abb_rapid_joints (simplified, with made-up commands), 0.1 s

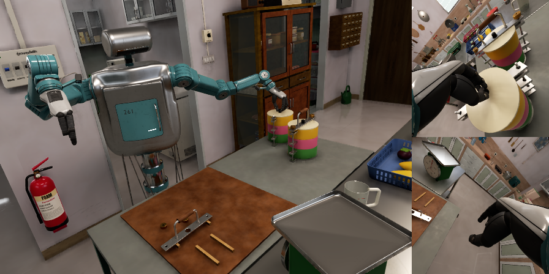R joints 93 17 -49 61 57 -89 13, 638 -141 464, 0 0 -100, 94 34 0, 24, tips 15 20 124, 15 74 126, 6 44 74. L joints -42 42 102 54 68 -76 -49, -47 803 197, 3 1 -100, -72 -70 -3, 8, tips 15 -34 124, 23 -56 125, 6 -58 125. Torso joints 396. Base. Camera 1409 136 714, -92 13 -38, 18 98 -11
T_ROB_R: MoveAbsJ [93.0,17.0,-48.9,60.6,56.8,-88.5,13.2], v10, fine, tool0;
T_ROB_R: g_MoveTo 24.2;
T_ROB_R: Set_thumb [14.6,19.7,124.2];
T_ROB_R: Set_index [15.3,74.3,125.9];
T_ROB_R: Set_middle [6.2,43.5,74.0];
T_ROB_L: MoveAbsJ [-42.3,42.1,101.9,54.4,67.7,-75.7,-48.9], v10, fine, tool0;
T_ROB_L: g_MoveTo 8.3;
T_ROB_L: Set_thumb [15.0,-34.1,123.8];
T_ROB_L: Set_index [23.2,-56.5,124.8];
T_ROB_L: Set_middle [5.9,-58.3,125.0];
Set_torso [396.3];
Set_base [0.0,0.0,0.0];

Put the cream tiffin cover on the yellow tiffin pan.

T_ROB_R: Set_thumb [14.7,19.6,124.3];
T_ROB_R: Set_index [15.3,74.1,125.8];
T_ROB_R: Set_middle [6.2,43.6,74.2];
T_ROB_L: MoveAbsJ [-42.4,42.1,102.0,54.5,67.7,-75.8,-48.8], v10, fine, tool0;
T_ROB_L: g_MoveTo 0.0;
T_ROB_L: Set_thumb [16.5,-48.6,118.3];
T_ROB_L: Set_index [21.7,-49.4,121.8];
T_ROB_L: Set_middle [5.9,-50.3,121.5];
